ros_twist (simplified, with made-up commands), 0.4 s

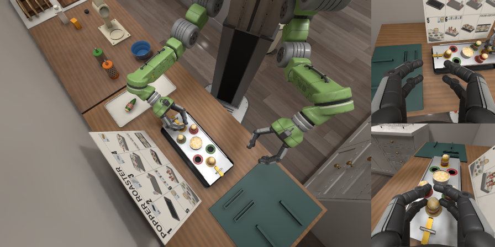R 536 -66 966, 13 86 -50, 99 -15 0, 2, tips 18 -10 144, 18 8 143, -18 19 146, -18 -19 147. L 542 236 1070, 61 -36 -71, -50 -86 0, 41, tips 18 29 146, 18 -28 146, -18 -29 146, -18 29 147. Base. Camera 769 95 1674, -32 -20 -93, -46 89 -3

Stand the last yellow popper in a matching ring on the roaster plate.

right_twist: {linear: {x: 0.000, y: 0.000, z: 0.000}, angular: {x: 0.00, y: 0.00, z: 0.00}}
right_gripper: {position: 0.041}
right_thumb: {thumb_x: 0.000, thumb_y: -0.032, thumb_z: 0.006}
right_index: {index_x: 0.000, index_y: 0.032, index_z: 0.005}
right_middle: {middle_x: 0.000, middle_y: 0.036, middle_z: 0.005}
right_ring: {ring_x: 0.000, ring_y: -0.036, ring_z: 0.005}
left_twist: {linear: {x: 0.000, y: 0.000, z: 0.000}, angular: {x: 0.00, y: 0.00, z: 0.00}}
left_gripper: {position: 0.041}
left_thumb: {thumb_x: 0.000, thumb_y: 0.000, thumb_z: 0.000}
left_index: {index_x: 0.000, index_y: 0.000, index_z: 0.000}
left_middle: {middle_x: 0.000, middle_y: 0.000, middle_z: 0.000}
left_ring: {ring_x: 0.000, ring_y: 0.000, ring_z: 0.000}
cmd_vel: {linear: {x: 0.000, y: 0.000}, angular: {z: 0.000}}
